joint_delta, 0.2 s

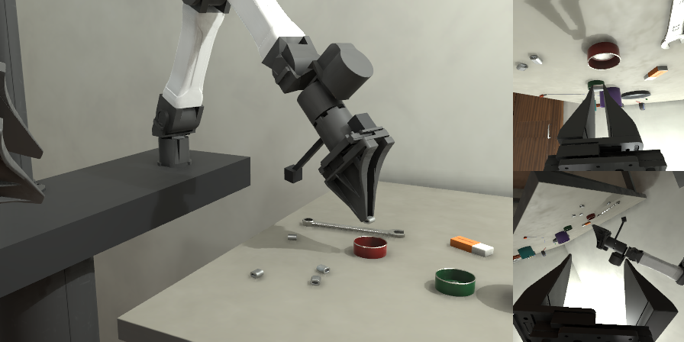R joints -18 -39 152 35 24 -26, 253 -208 169, 49 80 -34, -66 59 46, 75. L joints 18 25 110 2 91 1, 521 151 65, 66 -20 -72, 28 96 0, 13. Camera 797 -643 327, -48 84 -23, 87 50 -1

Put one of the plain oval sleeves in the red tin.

L497505500496498499490
